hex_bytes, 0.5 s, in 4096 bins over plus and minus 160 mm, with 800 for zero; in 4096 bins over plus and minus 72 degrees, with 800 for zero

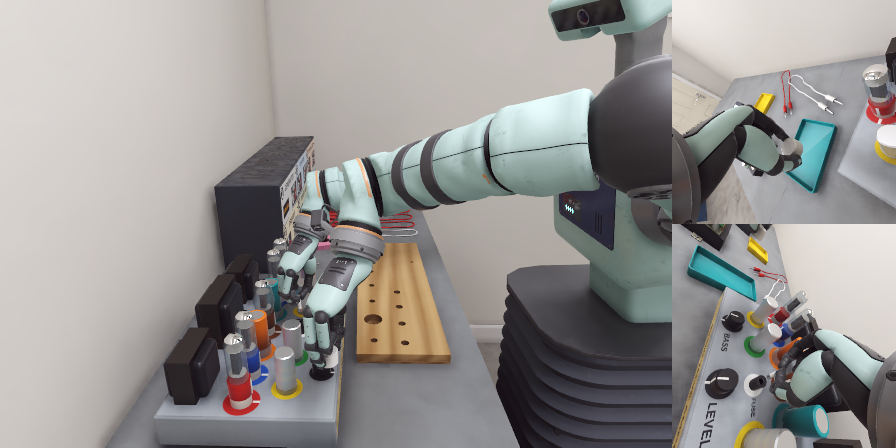R -78 375 636, -4 100 -4, -60 -6 -79, 0, tips 15 30 90, 16 45 92, 6 37 58. L -19 313 416, -1 100 0, 46 0 89, 11, tips 13 -23 104, 13 -56 105, 5 -37 57. Base. Camera 494, -1 35 94, 100 3 0

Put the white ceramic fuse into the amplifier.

7FC7FC88F800800800FFF8008008008008008008008008008028067FE800800800FFF800800800800800800800800800800800800
